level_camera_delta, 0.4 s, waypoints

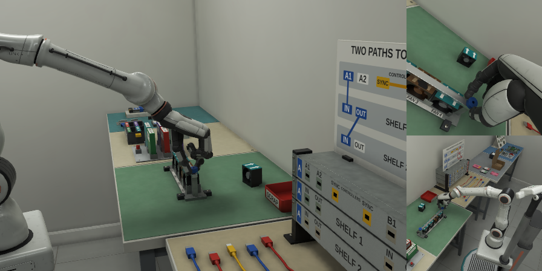R -49 427 1255, 4 100 1, 97 -4 24, 1, tips 8 49 176, 35 80 178, 9 63 108, -13 56 96, -30 57 85. Base. Camera 530, -1 25 97, 100 4 0

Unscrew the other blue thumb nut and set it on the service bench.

R501501500500500500501t494500500i505502500m500500500r500500499l500500500 B500500500
